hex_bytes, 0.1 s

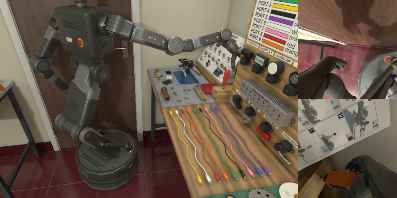R 541 469 1066, 6 87 -49, 99 1 14, 60, tips 15 9 125, 21 84 126, 4 84 126, -12 85 122, -27 86 109. L -613 952 1264, 38 83 -40, 71 -54 -44, 96, tips 15 12 123, 21 -106 124, 4 -106 125, -13 -107 122, -28 -104 102. Base. Camera 1484, 0 54 84, 100 0 0

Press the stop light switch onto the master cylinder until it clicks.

7E58037998008008005EE800800800800800800800800800800800800800800800800800800800800800000800800800800800800800800800800800800800800800800800800
